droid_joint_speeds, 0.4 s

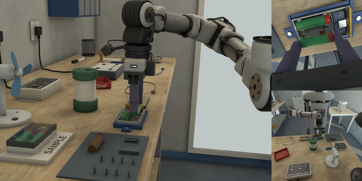R joints 79 101 -69 131 -67 98 -122, 564 -59 54, 0 0 -100, -3 -100 0, 64. Torso joints 531. Camera 468 712 291, 12 -96 -25, -99 -13 3

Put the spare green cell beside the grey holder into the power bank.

[0.00, -0.04, -0.08, 0.04, -0.08, -0.04, -0.01, 0.51, 0.000]
